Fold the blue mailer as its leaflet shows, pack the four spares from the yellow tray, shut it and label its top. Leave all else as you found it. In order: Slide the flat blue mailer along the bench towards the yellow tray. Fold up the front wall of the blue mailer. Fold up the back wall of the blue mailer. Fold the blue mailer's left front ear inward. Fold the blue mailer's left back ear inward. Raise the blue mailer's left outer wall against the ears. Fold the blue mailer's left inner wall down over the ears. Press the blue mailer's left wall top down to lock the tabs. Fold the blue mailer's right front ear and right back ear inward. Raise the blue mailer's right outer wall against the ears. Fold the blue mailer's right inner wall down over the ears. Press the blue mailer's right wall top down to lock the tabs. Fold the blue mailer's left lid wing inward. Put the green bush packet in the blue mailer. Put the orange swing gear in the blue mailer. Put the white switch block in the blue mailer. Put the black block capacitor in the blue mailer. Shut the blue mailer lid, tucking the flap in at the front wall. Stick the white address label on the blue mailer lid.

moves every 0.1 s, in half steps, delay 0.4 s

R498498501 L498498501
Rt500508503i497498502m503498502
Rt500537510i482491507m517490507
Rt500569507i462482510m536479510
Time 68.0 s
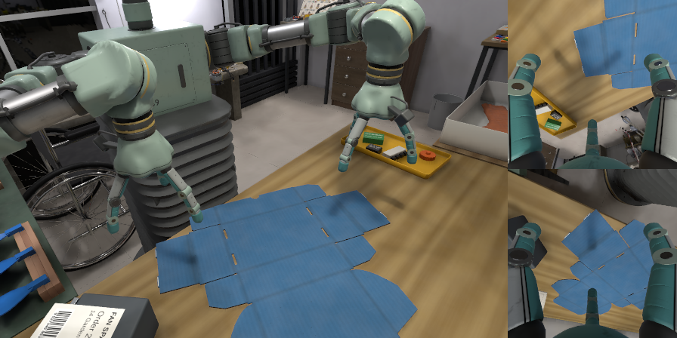C534 R452594356500600500579500561142t500418647i571541647m429541647e387550332 L555589388500600500421500439142t500582647i571459647m429459647e555537458

Rt500592489i451476507m547472507
Rt500580476i456479503m543474502
Rt500547478i472486499m527484499
Ri493497500m505497500
Rt500505496i501500500m502499499
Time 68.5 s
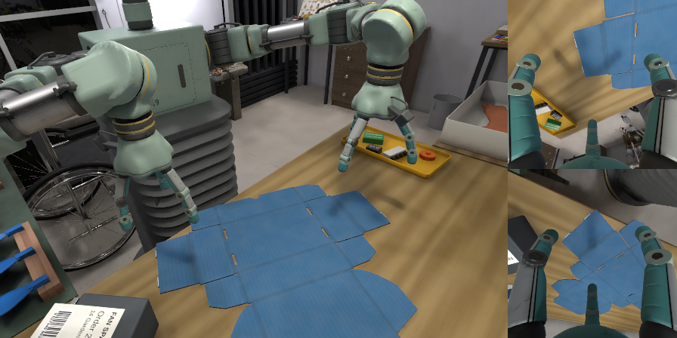C534 R452594355500600500579500561083t500466657i549530655m450529655e387550332 L555589388500600500421500439142t500582647i571459647m429459647e555537458

Rt500494504i496496491m505497492
Rt500482510i494493474m511495474
Rt500474513i499495457m503499459
Rt500480508i506500461m496503463
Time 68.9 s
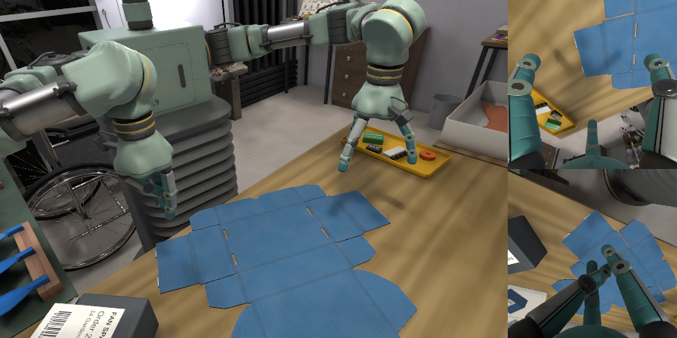C534 R452594355500600500579500561033t500529634i517515656m481510656e387550332 L555589388500600500421500439142t500582647i571459647m429459647e555537458

Rt500485507m494506474
Rt500492504i502502491m499503487
Rt500494502i502501496m497502495
Ri501501498
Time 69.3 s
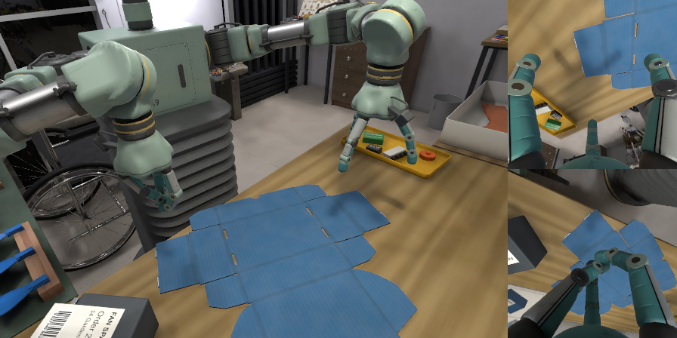C534 R452594355500600500579500561015t500518639i514506628m487504629e387550332 L555589388500600500421500439142t500582647i571459647m429459647e555537458

B495501505
B482504516
B467507529
B457508538
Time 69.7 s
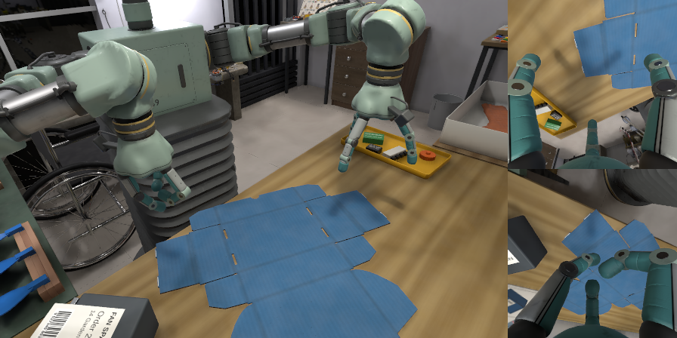C534 R452594355500600500579500561010t500502646i516509609m484509608e387550332 L555589388500600500421500439142t500582647i571459647m429459647e555537458

B457508538
R499496506 B467507529
B484504514
hold
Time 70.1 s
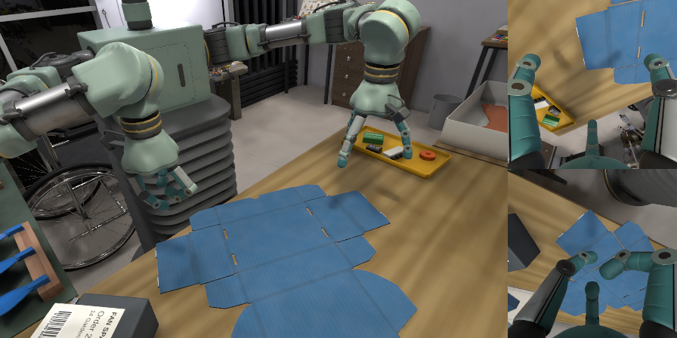C534 R454595364500600501576500565010t500500647i516510608m483509608e391550340 L556589402500600501425500434142t500582647i571459647m429459647e550537478

hold
hold
hold
hold
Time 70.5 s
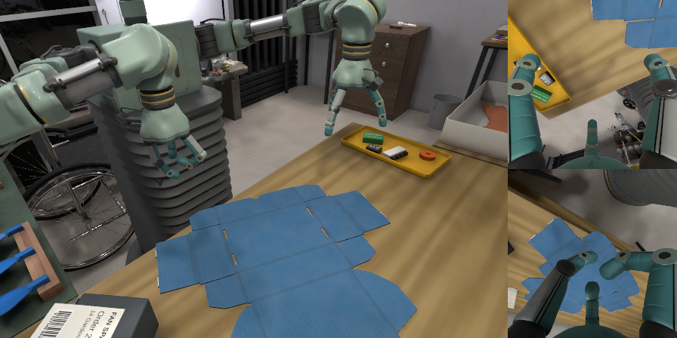C534 R455593380500600499571500571010t500500647i516510608m483509608e394550347 L554588425500600499429499429142t500582647i571459647m429459647e545537491

hold
hold
hold
hold
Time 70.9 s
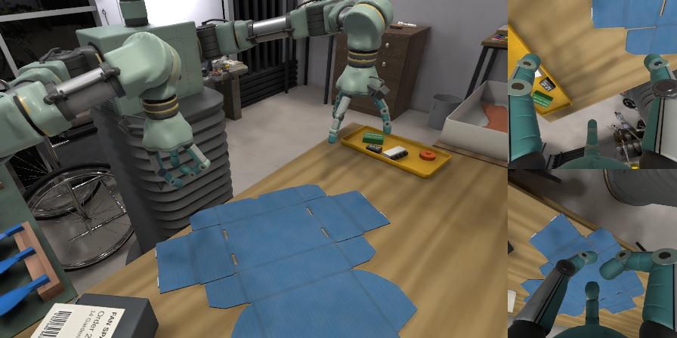C534 R455594378500600500571500570010t500500647i516510608m483509608e394550346 L554588422500600500429500429142t500582647i571459647m429459647e545537492

hold
hold
hold
R512506474503508493500 L498498475491482508500
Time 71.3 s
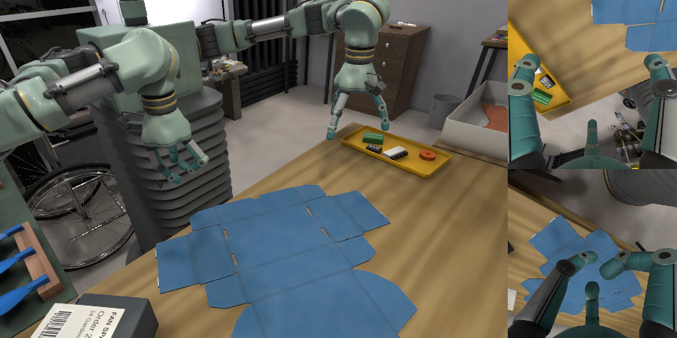C534 R455594377500600500571500570010t500500647i516510608m483509608e394550347 L555589422500600500429500429142t500582647i571459647m429459647e545537492

R526516443508514486500 L498502444482462516500
R543526407514524477500 L498504411471440525500
R553532386517528470500 L497506391465428531500
R557536374517532468500 L496506382460422535500
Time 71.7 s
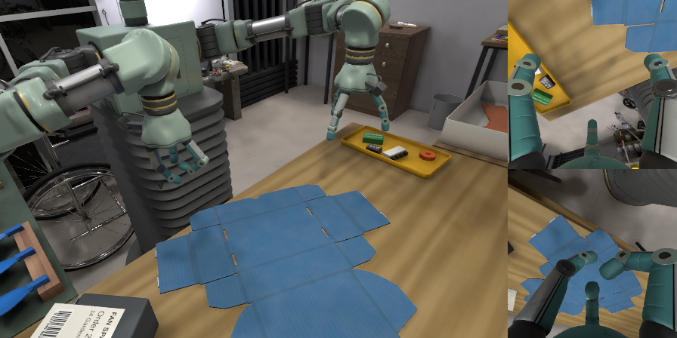C534 R456594377501600500571499570010t500500647i516510608m483509608e394550346 L554588422499600499430499428142t500582647i571459647m429459647e545537491

R558538371517534468500 L495506380460420537500
R559538368517534468500 L496504382459418536500
R560538370517536468500 L496504382460418537500
R561538369518536465500 L495506380459418536500
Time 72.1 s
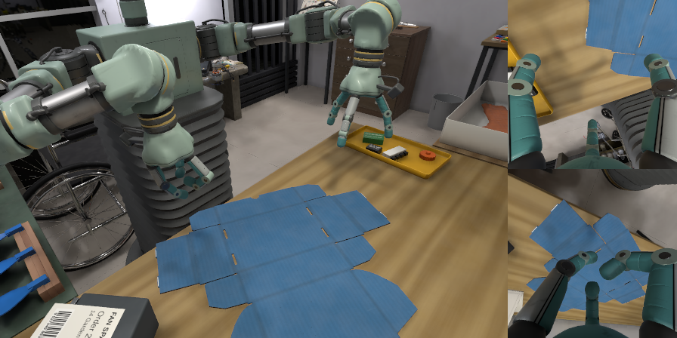C534 R463598364513599507578486561010t500500647i516510608m483510608e388558346 L554589408489598483456480412142t500582647i571459647m429459647e544545484

R561538372516534466500 L494506378459418536500
R557536384516532469500 L494506378459416536500
R547530402512526474500 L492506379457416537500
R531518438508518483500 L492506379457416537500e457584440
